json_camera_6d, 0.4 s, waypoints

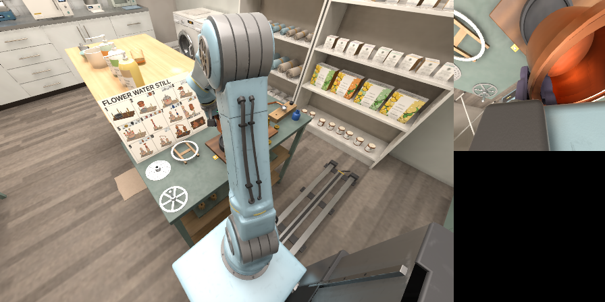R -45 -118 716, 20 60 77, 93 -35 3, 13. Base. Camera 642, 0 -66 -75
{"arm": {"position": [-0.045, -0.118, 0.716], "rotation": [-0.291, -0.717, 0.634, 0.935, -0.354, 0.030], "gripper": 0.013}, "base": [0.000, 0.000, 0.000]}

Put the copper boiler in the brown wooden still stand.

{"arm": {"position": [-0.032, -0.083, 0.785], "rotation": [-0.198, -0.739, 0.644, 0.955, -0.294, -0.045], "gripper": 0.000}, "base": [0.000, 0.000, 0.000]}
